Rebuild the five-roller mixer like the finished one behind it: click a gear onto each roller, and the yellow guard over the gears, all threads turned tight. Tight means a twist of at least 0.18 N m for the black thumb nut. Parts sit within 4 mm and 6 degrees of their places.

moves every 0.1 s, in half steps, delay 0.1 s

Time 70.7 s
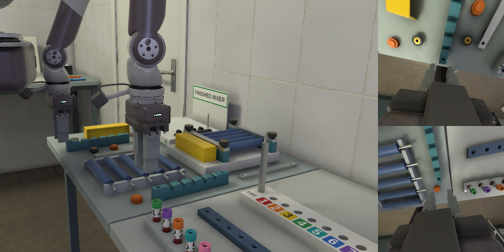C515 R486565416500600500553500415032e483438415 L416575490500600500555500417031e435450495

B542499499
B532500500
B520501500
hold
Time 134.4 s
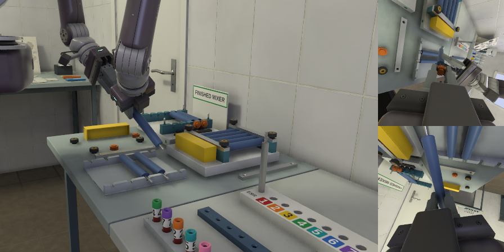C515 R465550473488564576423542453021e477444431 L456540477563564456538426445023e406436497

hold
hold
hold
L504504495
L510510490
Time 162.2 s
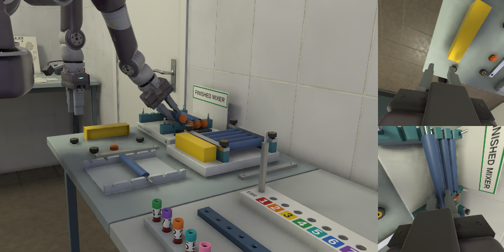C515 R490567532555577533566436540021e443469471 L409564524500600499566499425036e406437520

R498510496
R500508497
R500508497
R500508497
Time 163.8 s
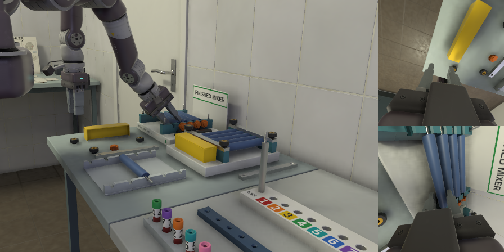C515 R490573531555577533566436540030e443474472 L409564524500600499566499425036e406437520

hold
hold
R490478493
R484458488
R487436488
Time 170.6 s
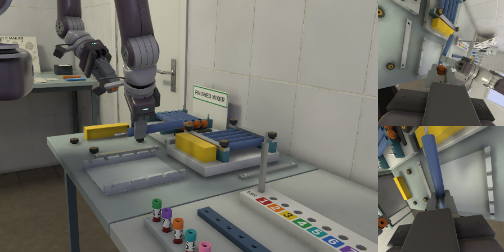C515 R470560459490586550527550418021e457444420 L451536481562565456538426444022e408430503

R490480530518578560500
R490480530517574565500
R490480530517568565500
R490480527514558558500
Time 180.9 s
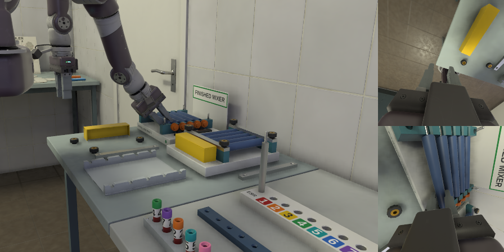C515 R483573528554577533566437540021e439472470 L398552530500600500566500425036e394426523

hold
R498500496500500500510
R498498496500500500509
hold
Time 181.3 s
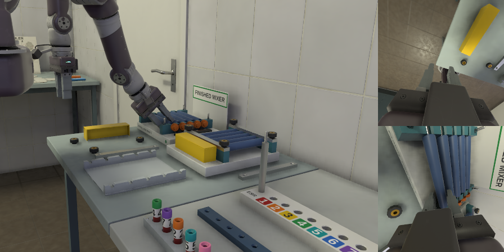C515 R483574528554577533566436540031e439472470 L398552530500600500566500425036e394426523

R498496496
hold
hold
hold
hold
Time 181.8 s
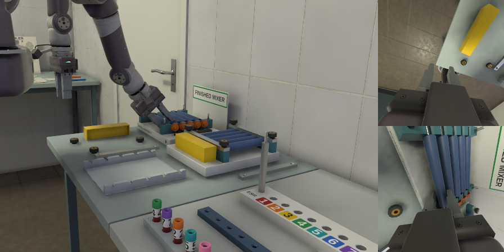C515 R483573528554577533566436540030e439472470 L398552530500600500566500425036e394426523

hold
R490480493 L507504480500502500495
R484458488 L517512460500504500500
R490436487 L526522437500506500500
R499428484500504503500 L536532417501506498500
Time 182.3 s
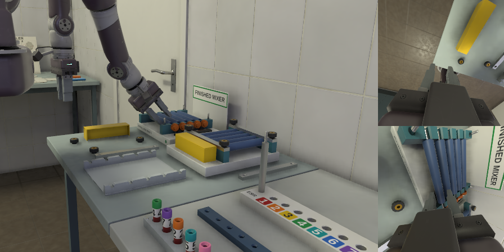C515 R481566527554577534566436540030e437464469 L402555523499600499564500423031e397429517

R514446468500512503500 L543538405501508498500
R530470445499522504500 L545542399500510500500
R549488417500536507500 L548542398500510500500
R561496391500548510500 L549542397498508499500
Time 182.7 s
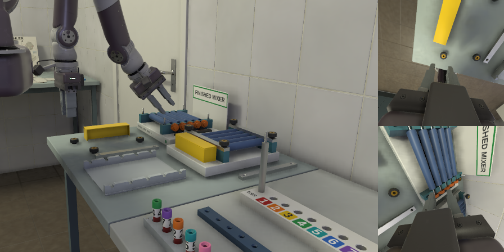C515 R485558518556579527572438532030e439456466 L411563505499600500559501420031e409435507

R565500374499556514500 L546540397498508499500
R566502367499560519500 L546540397498510499500
R566502367499562522500 L544538403498510499500
R563504368498566526500 L541536414498508499500
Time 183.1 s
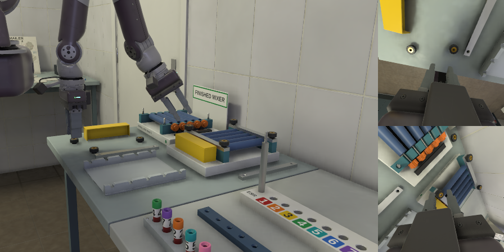C515 R501558489551586501586450494030e452450457 L422573481498600501553502415031e426447480

R561504371500568530500 L530526435
R557504373505570534500 L520516460497504498500
R555502374513572537500 L510508480
R553502385520570537500e548500456 L502500494e391514506
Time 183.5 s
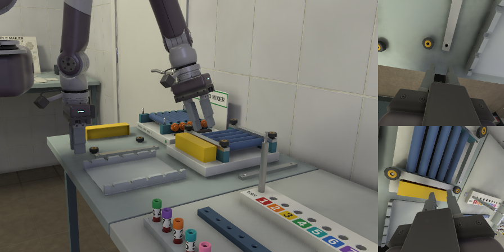C515 R514559462523596486581473447030e469448443 L427578471499600500551501414031e428451471

R548502398525564533500
R536500417528554526500
R524504448521536515500 L491496498
R513514472510518507500
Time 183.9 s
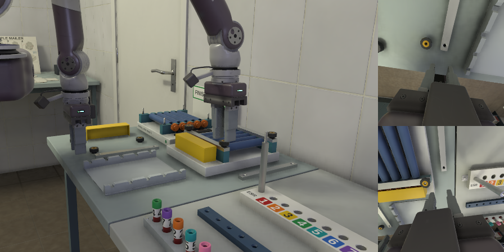C515 R523560444501600499556499417030e481450426 L427577471500600500551500414031e414452472

R504512491503508502500
R500502500
hold
hold
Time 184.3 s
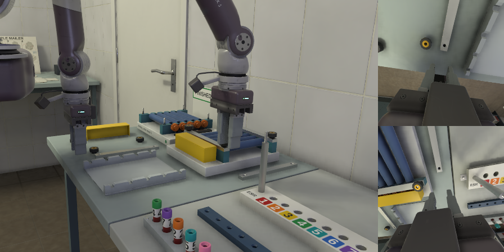C515 R524562442500600501553501415030e482451425 L427578471499600500551500414031e414452472

hold
hold
R498500503 L499500502
R496500505 L498500503
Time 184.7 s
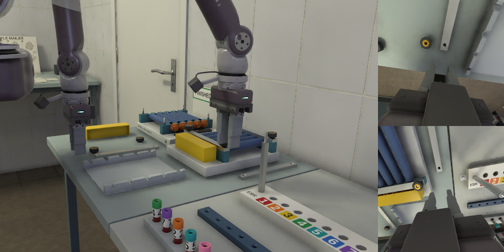C515 R524562442500600501553501415030e482451425 L427578471499600500551500414031e414452472

R495498504
hold
hold
hold
B502500500
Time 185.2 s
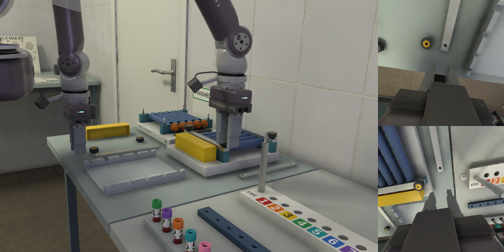C515 R524562443500600501553501415030e482451425 L427578472499600500551500414031e414453473

B512500500
B526500499
B538499499
B546499499
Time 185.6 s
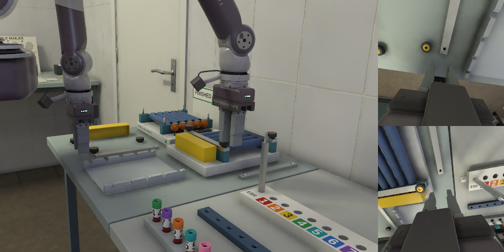C515 R529561446500600501553501415030e491451430 L432577475500600500550500414031e423453478

B549499499
B545500499
B536500499
L490496497501500498500 B523500499
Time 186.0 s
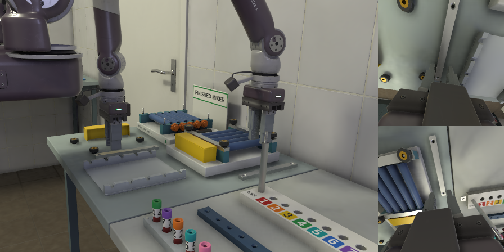C515 R549563457499600501553501415030e507451440 L452578486499600500550500414031e439452488

B509500500
hold
hold
hold
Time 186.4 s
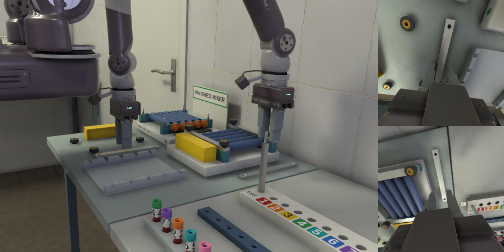C515 R551562458500600501553501415030e509450441 L454578488499600500550500413031e441452489

hold
hold
hold
hold
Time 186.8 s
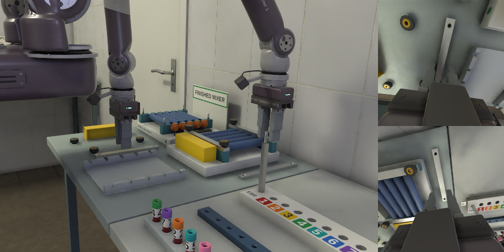C515 R551562459500600501553501415030e509451441 L455578488499600500550500413031e441453489

hold
hold
R498516499 L497492500
R498536499 L496488499
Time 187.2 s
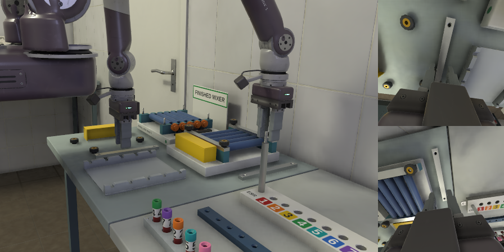C515 R551562458500600501553501415030e509451441 L454578488499600500550500413031e441453489

R495556496 L496500499
R495568496 L496512499
R497560498 L497512498
R497540498 L498504499
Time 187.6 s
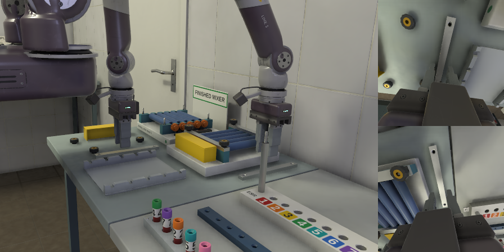C515 R550575458499600501553501415030e513463442 L454578487499600500550500413031e441453488

R497518498
hold
R497498500
hold
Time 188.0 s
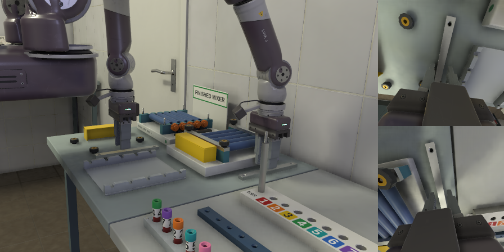C515 R550579457500600501553501415030e514465442 L454579487499600500550500413031e442453488

hold
hold
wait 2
R499502502498500499500 L499504502
R500508503 L500510503
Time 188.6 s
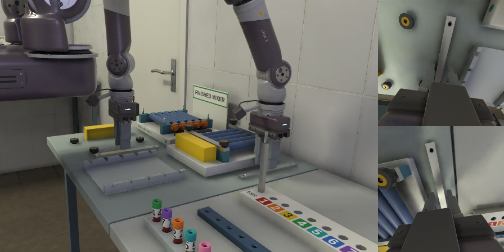C515 R550580457500600501553501415030e514465442 L454579487499600500550500413031e442453488

R500516503 L500518503
R499522502 L499522502
R497514500 L498516499500500500500
hold
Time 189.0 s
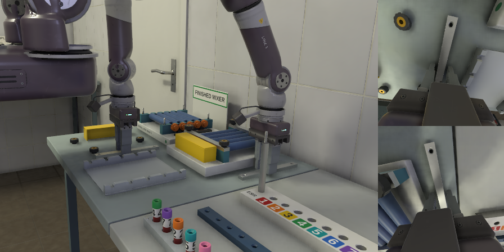C515 R551584458500600500553500415030e514469443 L454583488499600500550501413031e444458488

R497498500 L497498500
R497498500500500500470 L497498500500500500469
hold
hold
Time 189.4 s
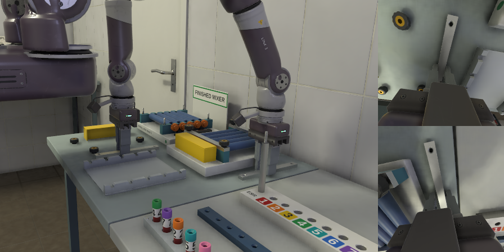C515 R551584458500600500553500415017e514469443 L454583488499600500550501414017e444458488

hold
L497498500
hold
hold
L499476502
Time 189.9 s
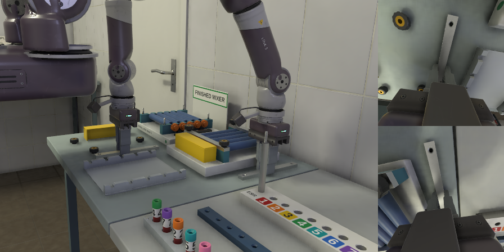C515 R551584458500600500553500415017e514469443 L454583488499600500550501413017e444457488

L502452501
L506424505
L508408509
L513414520
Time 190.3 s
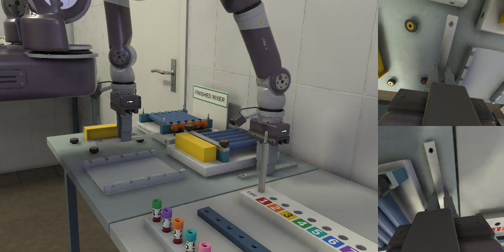C515 R551584458500600500553500415017e514469443 L455571488500600500550500413017e440449489

L514438535
L514460565
L514476595
L519484616
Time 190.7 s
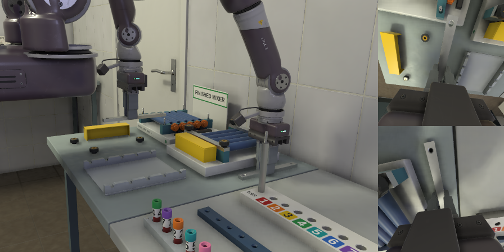C515 R551584458500600500553500415017e514469443 L459559502499600499550500413017e434437499

L526484626503498500500
L530482631
L531482630
L531484627
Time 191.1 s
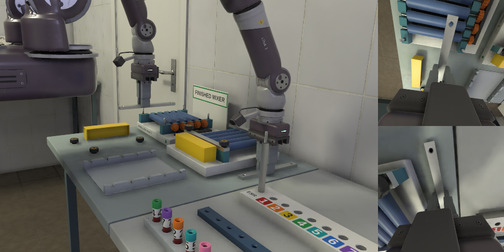C515 R551584458500600500553500415017e514469443 L466555529499600499551499414017e435438514

L531484627503498500500
L529484619
L526488606
L519504576
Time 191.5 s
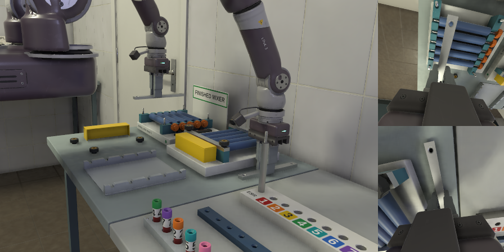C515 R551584458500600500553500415017e514469443 L473552554499600499551500414017e437443527

L512522548
L505534524
L501538508
L497524500
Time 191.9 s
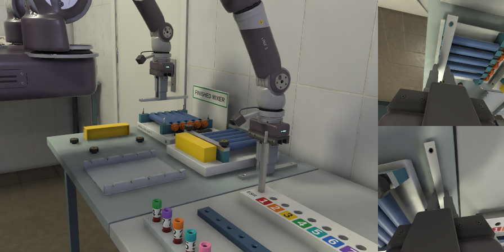C515 R551584458500600500553500415017e514469443 L475559561499600500551500414017e440450532

hold
L498498499
hold
hold
hold
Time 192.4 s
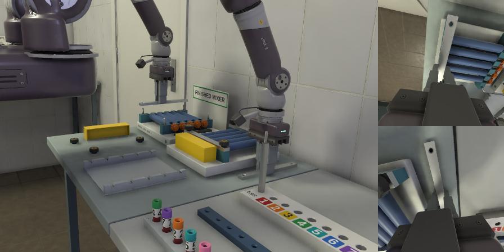C515 R551584458500600500553500415017e514469443 L475560561499600500552500414017e440451532

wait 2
L498500499
L498504499
L497508500500498500500
L497510500
L498510499
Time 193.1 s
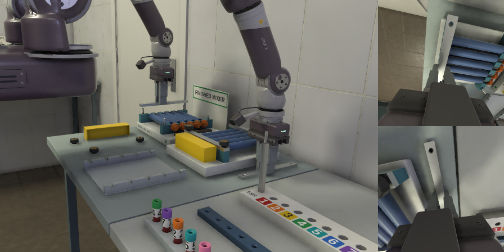C515 R551584458500600500553500415017e514469443 L475561561499600500552500415017e440452532

L498510499
L498508499
L498510499
L498510499
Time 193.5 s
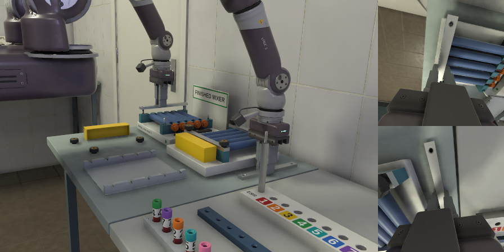C515 R551584458500600500553500415017e514469443 L475564561499600500552500415017e441454533

L497510500
L497508500
L498508499
L498510499
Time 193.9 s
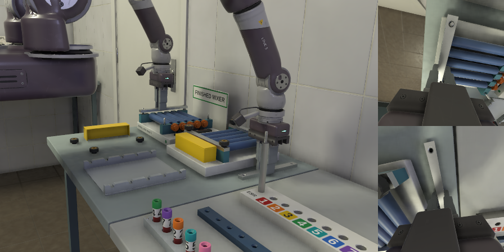C515 R551584458500600500553500415017e514469443 L475566561499600500552500415017e441455533

L498508499
hold
hold
hold
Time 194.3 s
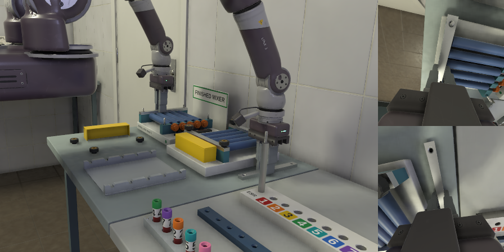C515 R551584458500600500553500415017e514469443 L475568561499600500552500415017e442457534

L498498499501500498515
hold
L497496500
L497494500500500500500
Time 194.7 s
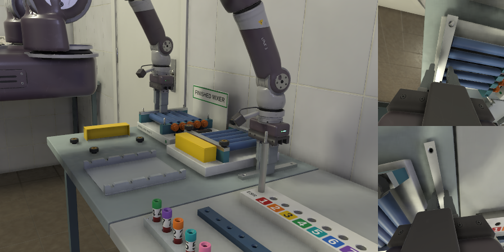C515 R551584458500600500553500415017e514469443 L475568561499600500552500415032e442456534

L498496499
hold
hold
hold
R498478499 L498484499
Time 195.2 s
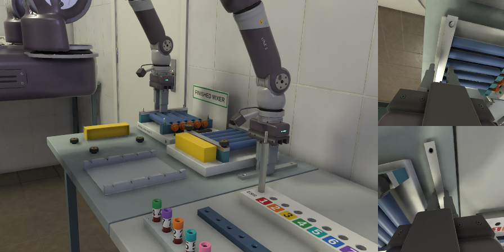C515 R551584458500600500553500415017e514469443 L475568561499600500552500415032e442456534

R496454502 L496470499
R490428507 L484470498
R480412517 L471476499
R464412543 L454484498
